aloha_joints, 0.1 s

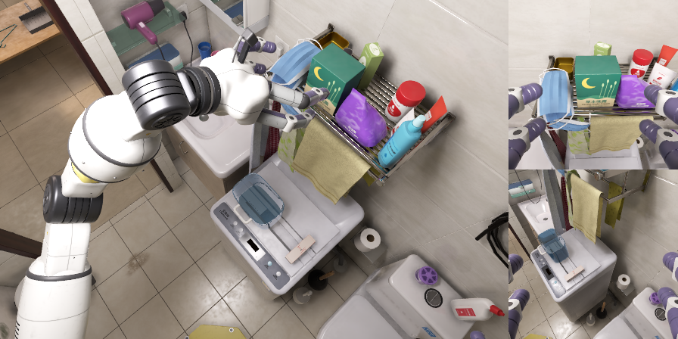R joints 105 68 -33 124 107 -100 125, 479 -400 1492, 72 37 -59, 47 -88 3, 202, tips 29 -117 235, 29 116 235, -29 116 235, -29 -116 235. L joints 114 16 -52 67 -111 84 -66, 889 68 1655, 76 -42 -50, -47 -88 3, 150, tips 29 88 235, 29 -88 234, -29 -88 234, -29 87 234. Torso joints 623. Camera 410 -55 2219, 39 16 -91, 41 -91 1
[1.990, 0.278, -0.909, 1.174, -1.931, 1.474, -1.147, 0.74, 0.029, 0.088, 0.235, 0.029, -0.088, 0.234, -0.029, -0.088, 0.234, -0.029, 0.087, 0.234, 1.838, 1.189, -0.572, 2.161, 1.861, -1.740, 2.190, 1.00, 0.029, -0.117, 0.235, 0.029, 0.116, 0.235, -0.029, 0.116, 0.235, -0.029, -0.116, 0.235, 0.623]

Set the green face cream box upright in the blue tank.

[2.020, 0.211, -0.953, 1.094, -2.006, 1.424, -1.119, 0.74, 0.029, 0.088, 0.235, 0.029, -0.088, 0.234, -0.029, -0.088, 0.234, -0.029, 0.088, 0.234, 1.837, 1.190, -0.570, 2.162, 1.863, -1.737, 2.189, 1.00, 0.029, -0.117, 0.235, 0.029, 0.116, 0.235, -0.029, 0.116, 0.235, -0.029, -0.116, 0.235, 0.623]
